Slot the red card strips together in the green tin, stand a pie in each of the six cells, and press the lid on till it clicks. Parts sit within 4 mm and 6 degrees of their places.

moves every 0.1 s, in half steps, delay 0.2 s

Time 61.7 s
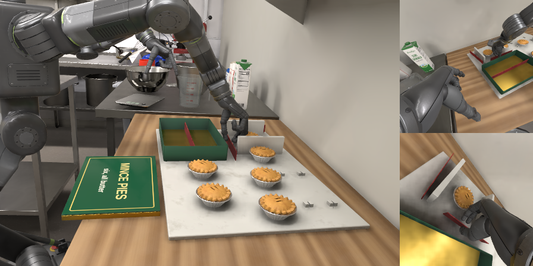C519 R532584486488597481598514510014t515533625i523561625m506561625r490541566l479539560e482488434 L467543551503591458400499491072t516512623i516394624m506456575r490460566l478461560e375528603

Rt500504500i500498500m500498500
Rt500506500i500496500m500495500
Rt500506500i500496500
Rt500506500i500495500m500495500
Rt500505500i500495500m500495500
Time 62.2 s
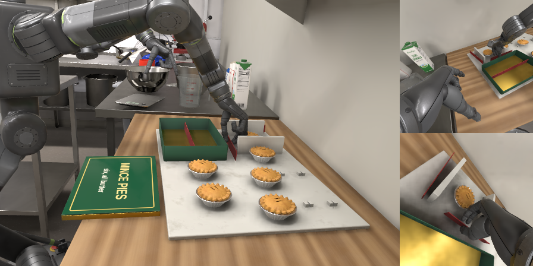C519 R532585486488598481598514510009t515536625i523559625m506559625r490541566l479539560e482489434 L466543551503591458400499491072t516512623i516394624m506456575r490460566l478461560e374528603

Rt500504500i500495500m500495500
Rt500503499i500499500m500499500
Rt502520492i498493497m500493496r500500498l500500498
Rt504535481i496485493m499486491r500500497
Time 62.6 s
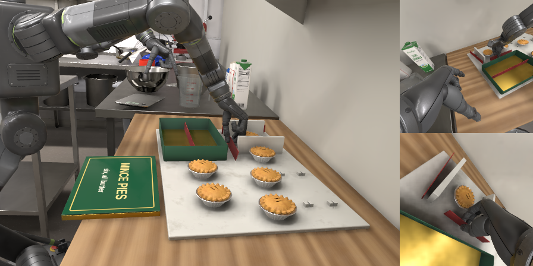C519 R532585486488598481598514510000t515540625i524554626m506554626r490541566l479539560e482489434 L467543551503591458400499491072t516512623i516394624m506456575r490460566l478461560e374528603

Rt506543472i495479488m498480486l500500497
Rt506541473i496478488m497480487r500500497
Rt506541474m497479487r500500497l501501498
Rr500500497l501501498
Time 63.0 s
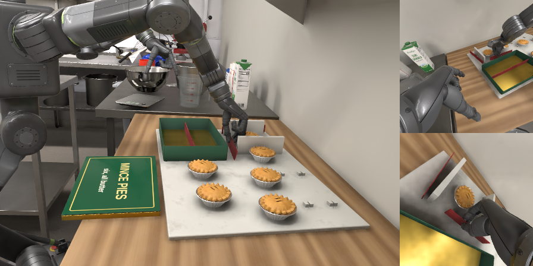C519 R532585486488598481598514510000t515543624i522554625m508554625r490541564l479539558e482489434 L467543551503591458400499491072t516512623i516394624m506456575r490460566l478461560e374528603

Rr500500497l501501498
hold
Rr500501497l500500498
hold
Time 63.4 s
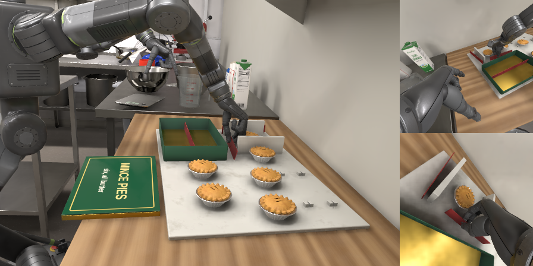C519 R532585486488598481598514510000t515544624i523554625m506554625r490541560l479541554e482489434 L467543551503591458400499491072t516512623i516394624m506456575r490460566l478461560e374528603

Rr499501498l500500498
R497492500t505536479i496481491m499482490r499501498l500501498
R497478500t504530485i497485493m499485492
R497460500t503522490i498488495m499489494r500501498
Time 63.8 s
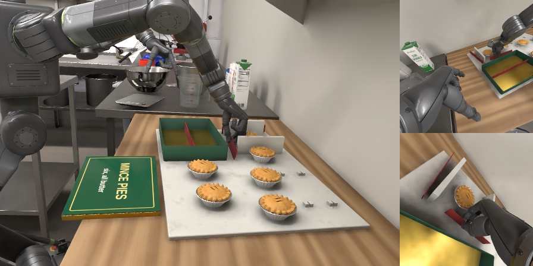C519 R532585486488598481598514510000t515544624i523554625m506554625r490542557l479541552e482489434 L467543551503591458400499491072t516512623i516394624m506456575r490460566l478461560e374528603

R496442502t501515494i498492497m499492496r500501499l500501499
R493432499t500512496i499494498m498494497
R487426496500496500500t500510496i498495498m500495497
R481434494501488499500t501509497i499495498
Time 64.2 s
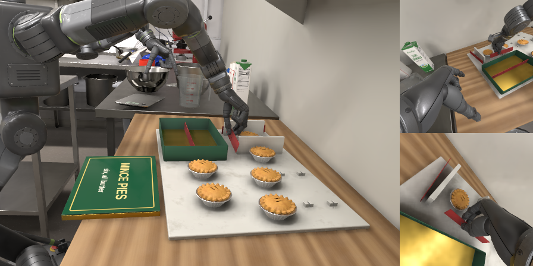C519 R532576486488598481598514510000t515542624i524554625m506554625r490543555l478542551e481486432 L467543551503591458400499491072t516512623i516394624m506456575r490460566l478461560e374528603

R478458494503476497500t501508498i499496499m500496498l500499500
R477480493503466497500t501507498r500500501l500499501
R474492493506462497500t500506498r500500502
R471494493506462497500l501499502
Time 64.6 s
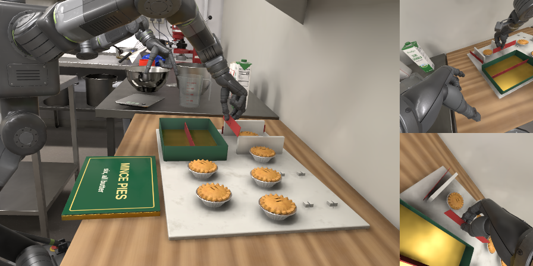C519 R529565485491598482597513519000t515542625i524554625m507554625r490543555l478542551e477481424 L466543551503591458400500491072t516512623i516394624m506456575r490460566l478461560e374528603

R470496492506462497500i499497499r500499502
R468496490506460497500m499497499r500499502
R468498490506460497500l501500501e480536439
R468498490505462494500r500500501
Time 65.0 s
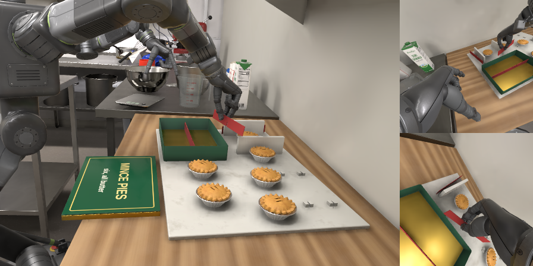C519 R523565483499599484587509549000t515541625i523554626m507554625r490542558l478541553e474484413 L467543551503591458400499491072t516512623i516394624m506456575r490460566l478461560e375528603

R470498489505462494500t501505498r500500501l500500501
R468498490506462497500
R468498490506462497500
R468498490506462497500l501500501
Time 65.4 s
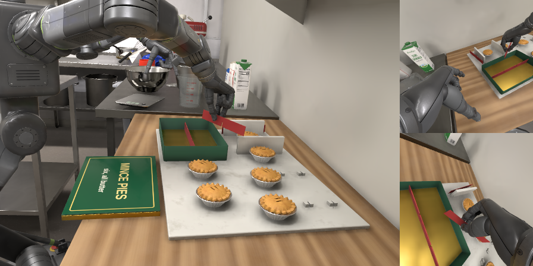C519 R517565481507599489570504572000t515541625i523554626m506554626r490542559l478541554e469492400 L467543551503591458400499491072t516512623i516394624m506456575r490460566l478461560e374528603

R470498489506462497500
R470496489504460496500
R468498490504460496500
R468498490504460496500
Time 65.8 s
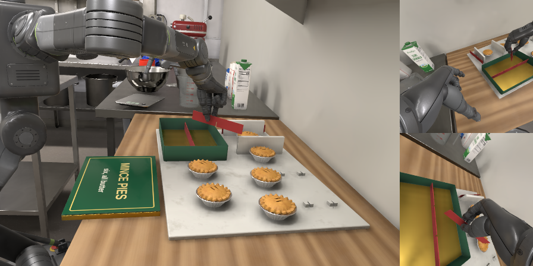C519 R512565479511599495548499588000t515541625i523554626m506554626r490542560l479541554e464502391 L466543551503591458400499491072t516512623i516394624m506456575r490460566l478461560e374528603

R471498490506462497500
R471498490506462497500
R473498489504460496500
R474498490504460496500e485532492
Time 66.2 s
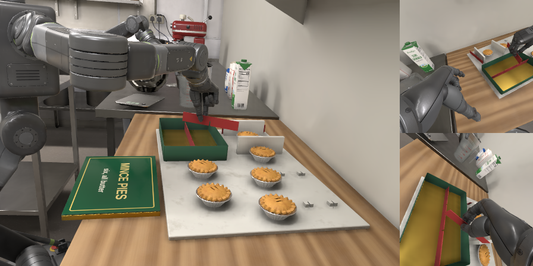C519 R506565477514599503521494598000t515541625i523554626m506554626r490542560l479541555e458515385 L466543551503591458400499491072t516512623i516394624m506456575r490460566l478461560e374528603

R476500491504462496500e490522496
R473504491506464497500e488520495
R470506489504474498500
R467512489501484499500
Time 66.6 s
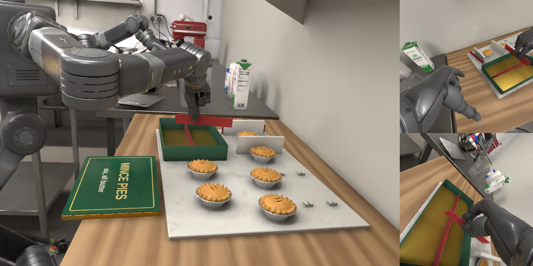C519 R501565476516598509496491600000t515541625i523554626m506554626r490542560l479541555e455523383 L466543551503591458400500491072t516512623i516394624m506456575r490460566l478461560e374528603

R466520490
R471522493
R484512497
hold
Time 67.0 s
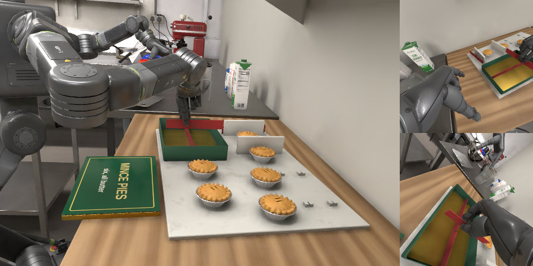C519 R495568474515598513483489598000t515541625i523554626m506554626r490542560l479541555e451530382 L466543551503591458400499491072t516512623i516394624m506456575r490460566l478461560e374528603

hold
hold
hold
hold
R499498501
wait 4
